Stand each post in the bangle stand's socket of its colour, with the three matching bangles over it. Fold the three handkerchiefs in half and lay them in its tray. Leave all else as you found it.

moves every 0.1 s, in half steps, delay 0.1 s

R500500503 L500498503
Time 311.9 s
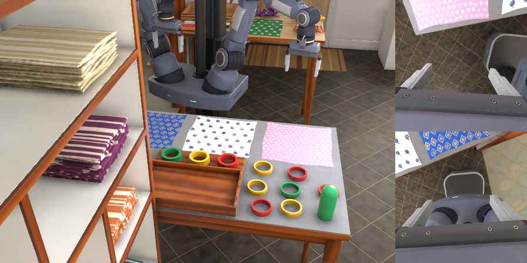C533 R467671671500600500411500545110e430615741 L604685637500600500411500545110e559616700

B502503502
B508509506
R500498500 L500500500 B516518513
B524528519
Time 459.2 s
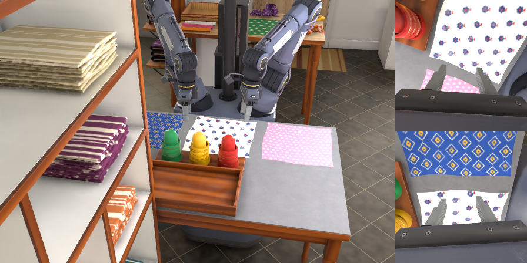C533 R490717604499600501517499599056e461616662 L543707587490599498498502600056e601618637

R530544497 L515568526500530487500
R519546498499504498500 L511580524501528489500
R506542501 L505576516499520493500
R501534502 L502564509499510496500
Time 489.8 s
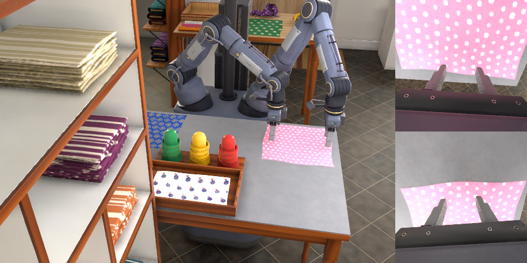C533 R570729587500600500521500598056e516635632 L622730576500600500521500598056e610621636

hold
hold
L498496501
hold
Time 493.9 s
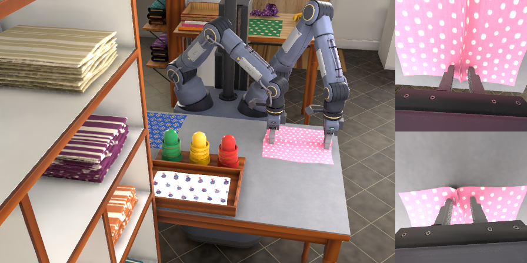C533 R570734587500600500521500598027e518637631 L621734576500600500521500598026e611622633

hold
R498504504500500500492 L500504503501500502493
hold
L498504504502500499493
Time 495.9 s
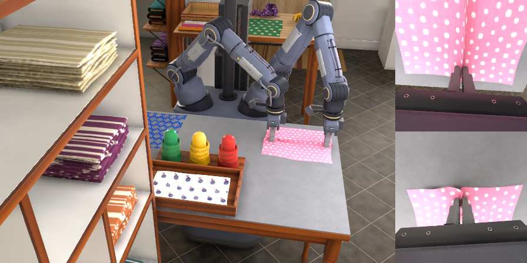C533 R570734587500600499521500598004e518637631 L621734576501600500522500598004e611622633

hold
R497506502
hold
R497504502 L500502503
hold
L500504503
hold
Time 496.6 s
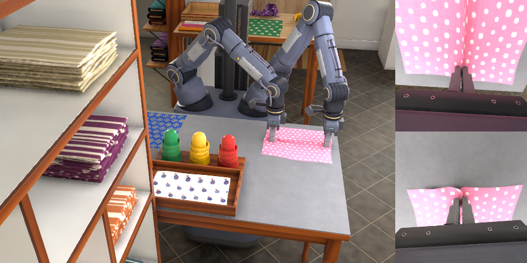C533 R570734587501600500521500598004e518637631 L621734576500600500521500598002e611622633

hold
hold
R497506502
hold
hold
R497504502
hold
L500502503
hold
hold
L498504504
R497506502
hold
R497504502
hold
hold
hold
hold
R497506502
hold
R497504502
hold
hold
hold
hold
R497506502
hold
R497504502
hold
hold
hold
R497506502
hold
R497504502
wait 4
R497506502
hold
hold
hold
R497500502 L500498503
R497492502 L500490503
R497482502 L498480501
R500472503500500500495 L497472502
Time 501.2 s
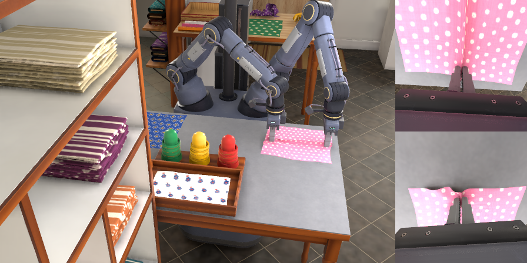C533 R570733587500600500521500598003e517636631 L621733576500600500521499598002e610622633

R500464503 L497464502
R498460501 L498460501
R498452501 L498452501500498503500
R498446501 L500446503
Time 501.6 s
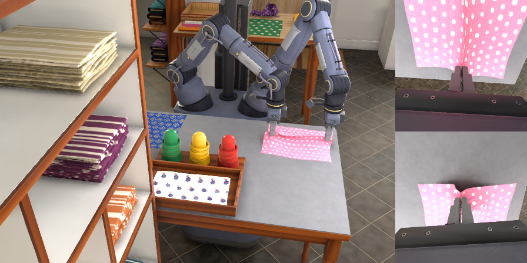C533 R570726587500600500521500598002e516634633 L621726576500600500521500598002e609620638

R500440503 L500438503500500500500
R498434501 L498434501
R496430501 L497430500
R494430499 L494430499
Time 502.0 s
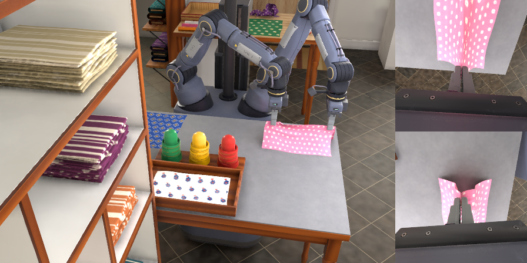C533 R570713587500600500521500598002e513631636 L621712576500600500521500598002e608619644

R487432500 L489432499498500501500
R478434497498500501500 L479434496
R468440495497500502500 L468438495496500501500
R460444491494500502500 L461442492496498501500
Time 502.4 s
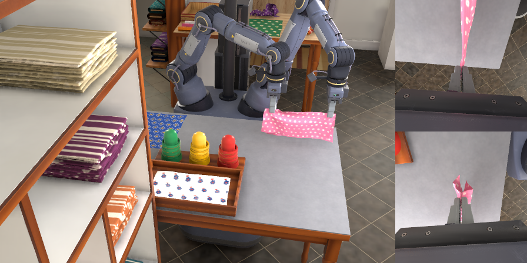C533 R567698586500600499521501598002e510628638 L618698575499600499521501598002e606618650

R453448491494500502500 L455448492494500502500
R450448491494500502500 L451448490494500502500
R450450491494500502500 L450450491494500502500
R450450491494500502500 L451450490493500501500
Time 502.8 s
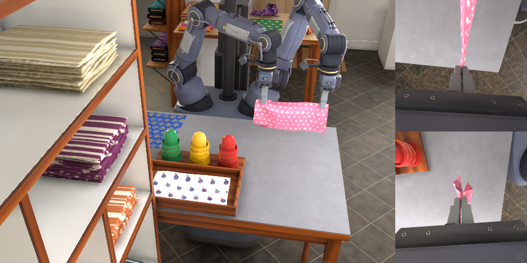C533 R558688584499600495521505598002e503624642 L609687573498600495520505598002e606617653

R448450492494500502500 L450450491493500501500
R450452491494500502500 L450450491494500502500
R451452490494500502500 L451450490494500502500
R455454492494500502500 L455454492496500501500
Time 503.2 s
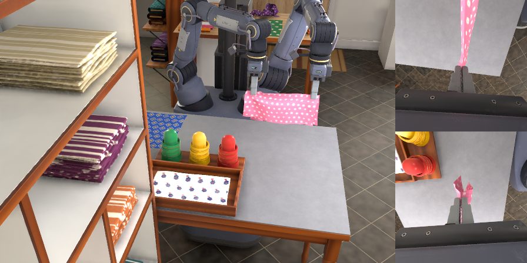C533 R547677582498600491521510597002e497620645 L599677571497599490520510597002e606617655

R458458495494500502500 L458458492496500501500
R464464495 L465466494496500501500
R478478497497500500500 L479478499
hold
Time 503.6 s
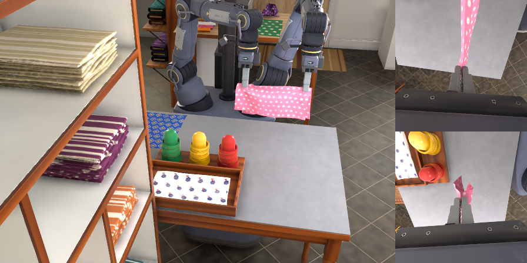C533 R539669580497599487521513597002e491618648 L591669569497599487520513597002e607617653

hold
hold
hold
hold
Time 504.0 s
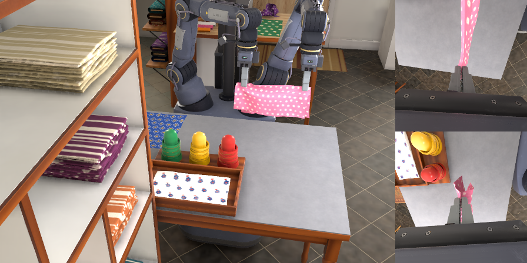C533 R539669580497599487521513597002e491618648 L591669569496599487520513597002e607617653

L498500504
hold
hold
hold
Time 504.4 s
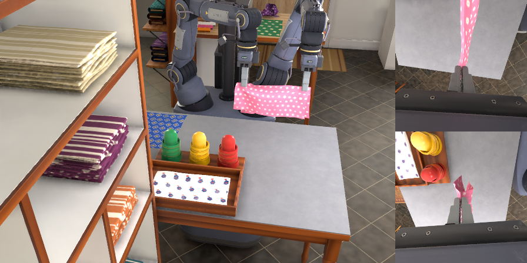C533 R539669580497599487521513597002e491618648 L590669569496599487520513597002e606617653

hold
hold
hold
hold
hold
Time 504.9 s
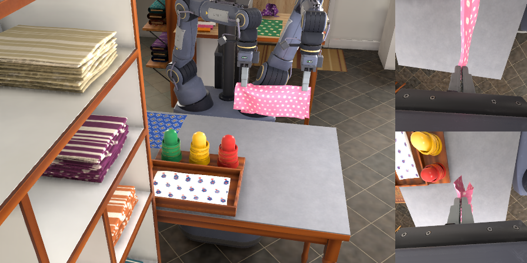C533 R539669580497599487521513597002e491618648 L590669569496599487520513597002e606617653

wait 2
R485498497498500501500 L486498495497500500500
R471496489 L473496488
R461496485497500500500 L461496485497500500500
R454494483496502501500 L455496482496500501500
R447494481496500501500 L448494479
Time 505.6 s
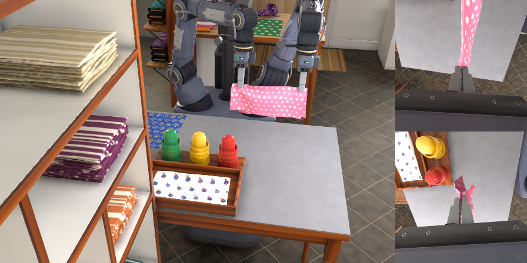C533 R535669577497599486521514597002e489618648 L586669567497599486520514597002e607618651

R443494476496500501500 L443494476496500501500
R435494472496500501500 L435494472494500499500
R431494470496500501500 L431492470493500501500
R429492471494500502500 L431492470
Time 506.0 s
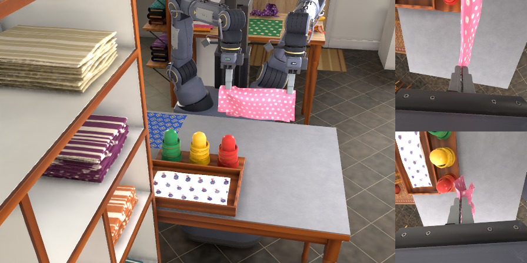C533 R523668572496598483521517596002e484617648 L574668561496598483520517596002e606618643

R431492470494500502500 L431494470496500501500
R431494470494500502500 L431494470493500501500
R430494468496502501500 L433492469493500501500
R431494470496502501500 L433492469494500502500
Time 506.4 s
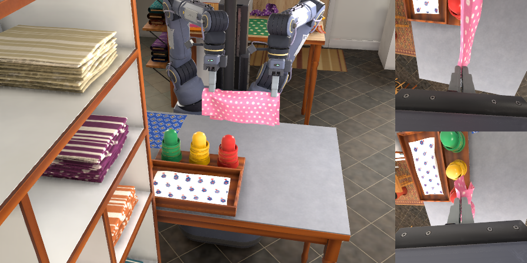C533 R508667565495598479520521596002e479617648 L560667554496598479520521596002e602619633

R431494467494500502500 L433496466494500502500
R433494463491500502500 L433496463493502501500
R436496461493500501500 L436496461493502501500
R438498457494500502500 L440498455493500501500
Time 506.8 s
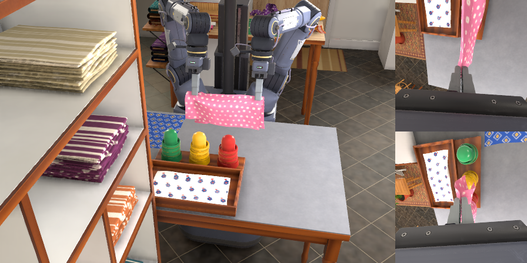C533 R492666557495597475521526594002e474618646 L544666546495597475521525594002e594622619

R440500453492500503500 L442500451491500502500
R444502450491500502500 L445502449491500502500
R447502448491500502500 L447504448490500503500
R449504444490500503500 L450506445490500503500
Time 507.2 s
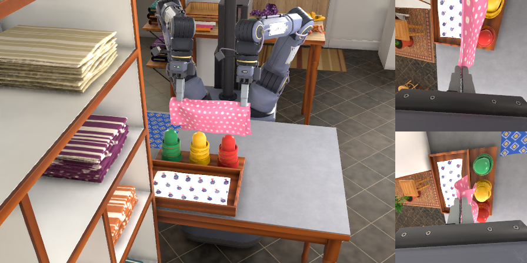C533 R482666548494595471520530593002e472620642 L533666536494595471520530593002e587625612

R453506443490500503500 L455506442490500503500
R457512442490500503500 L458510439488500501500
R459516438490500503500 L459514438488500501500
R465522439488500501500 L465522439488500501500
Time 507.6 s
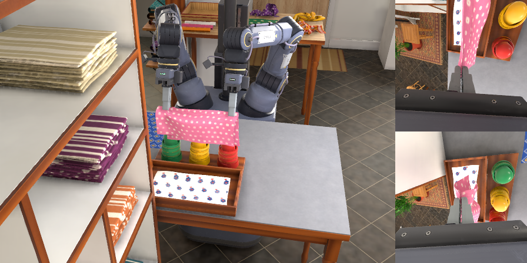C533 R471668535492593465520536591002e471625633 L523668524492593464520536591002e577630603

R471528439488500501500 L471528439490500503500
R477534442487500503500 L479534440490500503500
R483540442488500504500 L485538441487500503500
R486542443490500503500 L487542441487500503500
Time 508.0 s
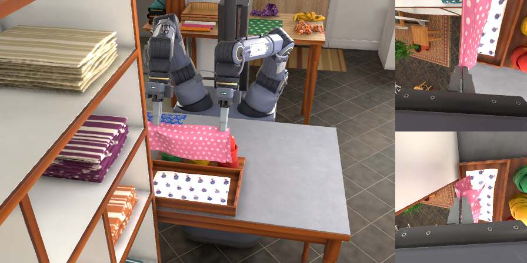C533 R464675520491590457519544588002e470632623 L516675509491590457519544588002e567639595

R487544441490502503500 L489544443488500501500
R491546449488500501500 L491546449490500503500
R491550459488500501500 L492548458490500503500
R494546472491500502500 L495548471491500502500
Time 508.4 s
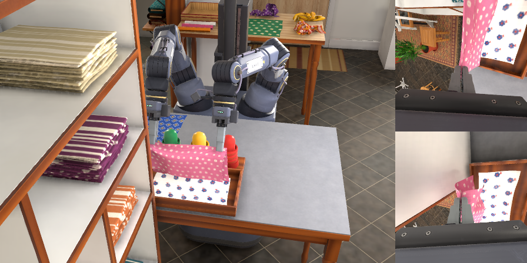C533 R462684509489587451518550585002e471638617 L513683498490587451519550585002e565645590

R495544484494500502500e490516487 L496548482493500501500
R497542490494500502500 L500540490494500502500e510512487
R498536494494500502500 L501534494496500501500e510512490
R500528497496500501500 L502528496496500501500
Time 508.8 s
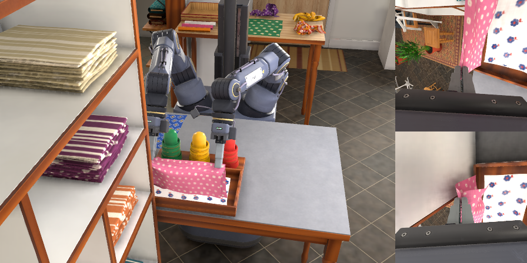C533 R461695504488584446518555582002e469641614 L512695493488584446518555582002e566648587

R499520498 L499522498
R498510501 L500510500
hold
hold
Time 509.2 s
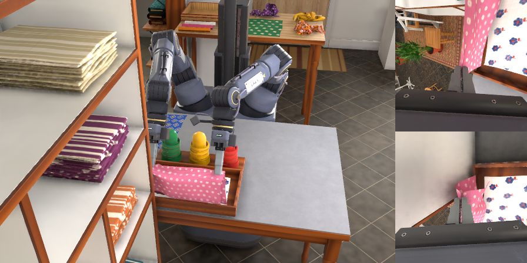C533 R461699503488583445517556581002e469641614 L512699492488583445518556581002e567649587

hold
hold
hold
hold
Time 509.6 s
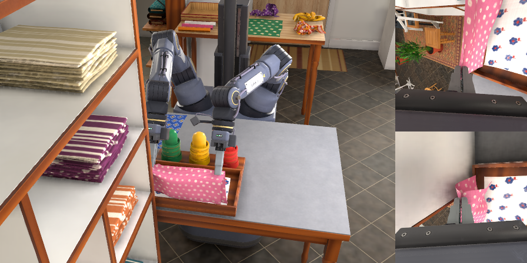C533 R461699503488583445517556581002e469641614 L512699492488583445518556581002e567649587

L503498500
hold
hold
L502498503
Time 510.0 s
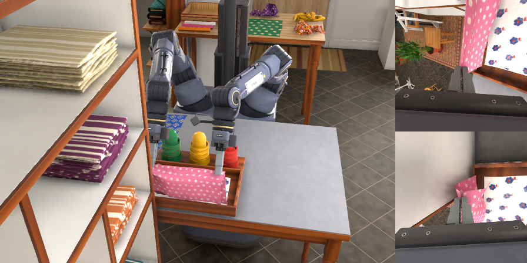C533 R461699503488583445517556581002e469641614 L512699492488583445518556581002e567649587

hold
hold
R501506502 L502504503
R501512502 L501512504
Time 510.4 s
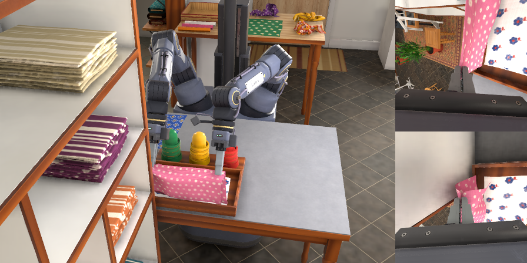C533 R461699503488583445517556581002e469641614 L512699492488583445518556581002e567648587

R502516506 L502516506500498500500
R503516510498500501500 L503516510
R504512515 L505512516
R506506521 L506506524
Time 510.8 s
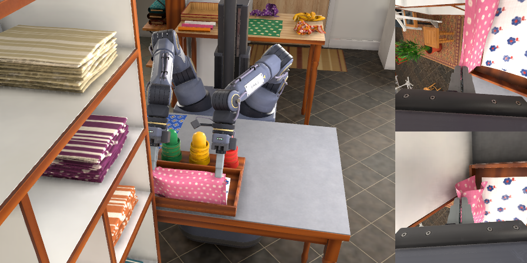C533 R461703504488583445517556581002e469641614 L513702493488583445517556581002e567648587

R507502525 L505504526
R506502524 L507504525
R504506522 L506506524
R506508524504502499500 L506506524502500499500
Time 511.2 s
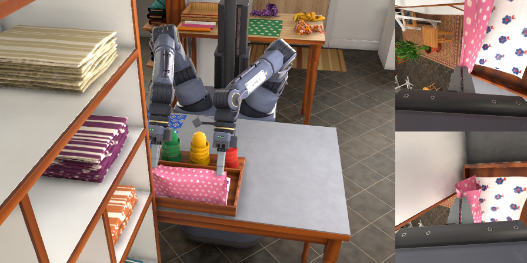C533 R462704509488583445517556581002e469637618 L514704498488583445517556581002e570644590

R504510525 L504510525504500499500
R504512522506500498500 L503512523506500498500
R503514520507500499500 L503514520506500498500
R503516520509500498500 L503514520509500498500
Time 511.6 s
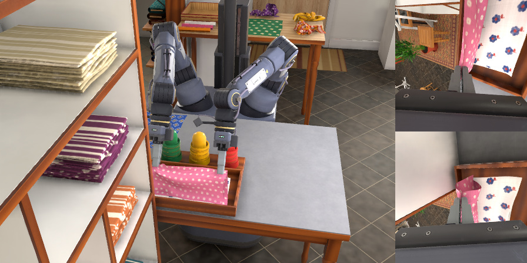C533 R463706513489585448518553583002e469635620 L515706502489585448518553583002e572642591

R506516521509500498500 L506514521509500498500
R503514520509500498500 L506516521509500498500
R505512519506500498500 L505514519507500499500
R504512518506500498500 L504512518507500499500
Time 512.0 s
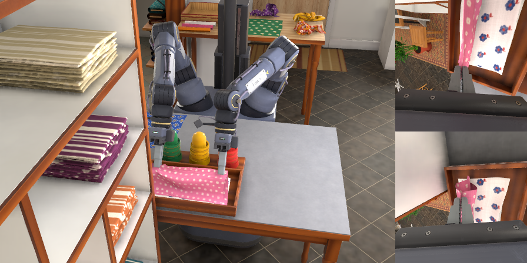C533 R464710517490588453519548586002e469635620 L516710506490588453518548586002e573642591

R501506512 L501506512
hold
hold
R501498502
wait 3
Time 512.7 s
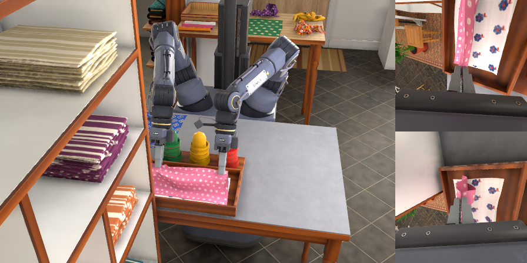C533 R464711519490589455519546587002e469635620 L516711508490589455518546587002e573642591

R501498502
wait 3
R503506508504500499500 L503506508503500498500
R504514515509500498500 L504514515508500497500
R505518519510500497500 L504520518510500497500
R504520522510498497500 L505520519512500499500
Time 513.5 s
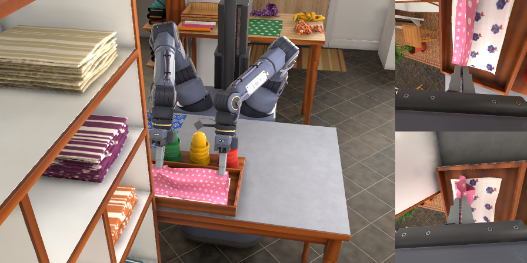C533 R465713520491590458519543588002e469636619 L516713509492590458519543588002e573643591

R504522522513498497500 L505520519513500497500
R504522522513500497500 L504522522513500497500
R503522520513500497500 L503522520513500497500
R504522522513500497500 L504522522513500497500
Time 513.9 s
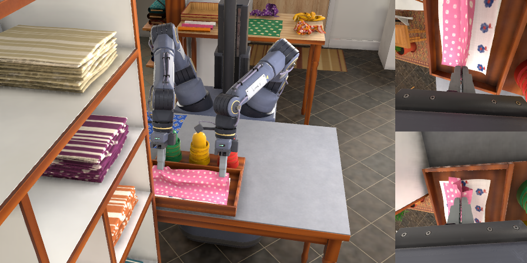C533 R466718524493594466520535592002e468637618 L517717513493594466520535592002e573644589

R503522520513500497500 L503522520513500497500
R505520519513500497500 L505522519513500497500
R505520519513500497500 L505520519513500497500
R505520519513500497500 L505518519513500497500
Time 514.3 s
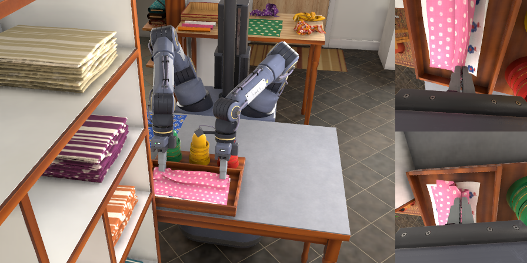C533 R467722528495597475520526595002e468639616 L518722517495597475520526595002e572647588

R502514516510500497500 L502514516509500498500
R501510514509500498500 L503512513507500499500
L502506509504500499500
R501502504
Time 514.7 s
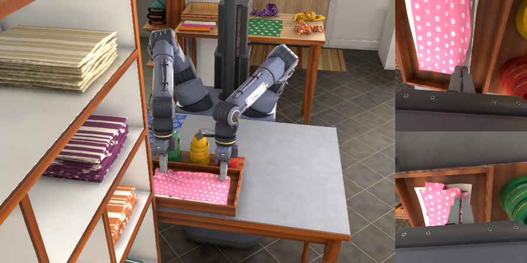C533 R467726531497598483520518596002e468640615 L518726520496598482521518596002e572648586

hold
L501498502
R501498502500500500522 L501498502500500500522
hold
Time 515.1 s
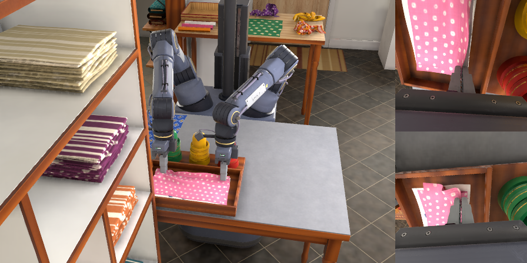C533 R467726531497599483520517596002e468641615 L518726520497598483521517596002e572649586

hold
hold
hold
hold
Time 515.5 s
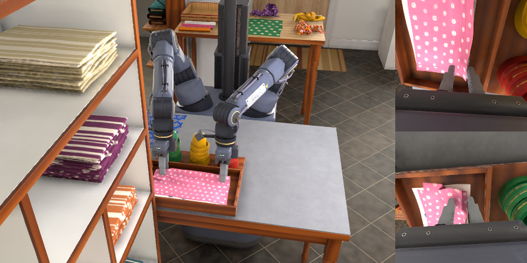C533 R467726531497599483520517596024e468641615 L518726520497598483521517596024e572649586

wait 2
R501496504 L501496504502500499500
R501494507504500499500 L502494506504500499500
R500492510509500498500 L502492509507500499500
R501492512512500499500 L501492512512500499500
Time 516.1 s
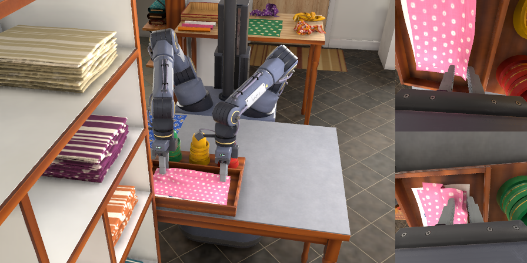C533 R467726532497599485520516597024e468641615 L518726520497599484521516597024e572649586

R503484513512500499500 L501486514513500497500
R502478516513500497500 L502478516513500497500
R501466514510502497500 L504466515510500497500
R502458509507500499500 L503458510509500498500
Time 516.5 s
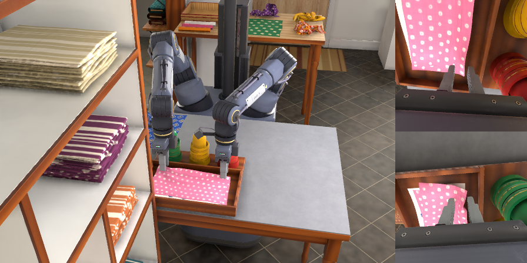C533 R468723534498600493521507598024e468642613 L519723523499600493521507598024e570650585

R503452508 L502452509
R502450506500500500500 L501450507500500500500
R499450506497502500500 L499450506496500501500
R499452506496500501500 L501450504493500501500
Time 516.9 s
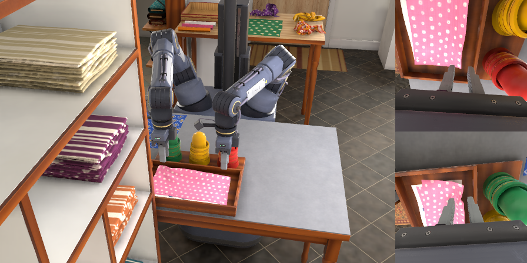C533 R468714535499600496521504598024e468640615 L519714524499600497521503598024e570648587

R501450504491500502500 L502450503491500502500
R502450503491500502500 L501450504491500502500
R501450504491500502500 L501450504491500502500
R501452504491500502500 L501452504491500502500
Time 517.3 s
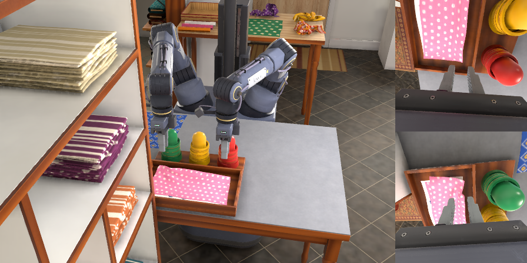C533 R468703536498600491521509597024e468636619 L519704525498600491521509597024e571643590

R501454504491500502500 L501454504493500501500
R501454504492500503500 L501454504493500501500
R500460503494500502500 L500460503494500502500
R502468503496500501500 L501468502494500502500
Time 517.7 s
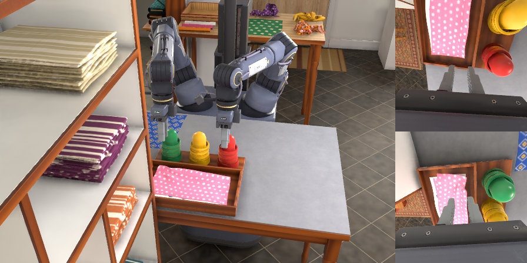C533 R468694536496599485521515597024e469632624 L519694525497599486521515597024e572639594

R502480503496500501500 L501480502
hold
hold
hold
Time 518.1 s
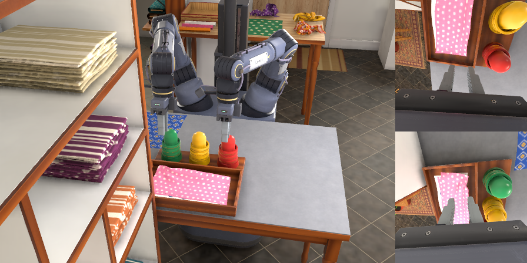C533 R468689537496598482521518596024e469630626 L519689525496598483521517596024e572638595

hold
R499510496500500500483
R499522488
R498534481
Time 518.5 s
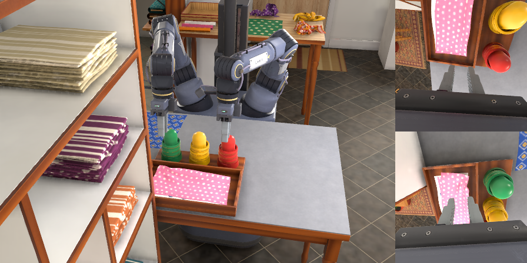C533 R468691536496598483521518596024e469631625 L519689525496598483521517596024e572638595

R498538478497500500500
R498544474
R498548471
R498552468497500500500
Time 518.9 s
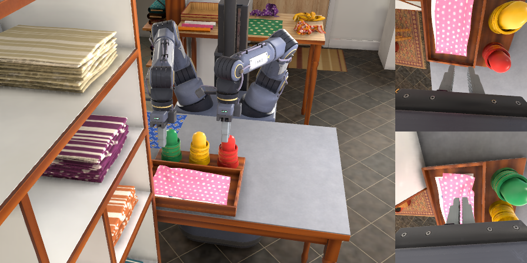C533 R468700530496598482521519596004e469635620 L519689525496598483521517596024e572638595

R498554468
R496554472
R496556475
R497554480497500500500
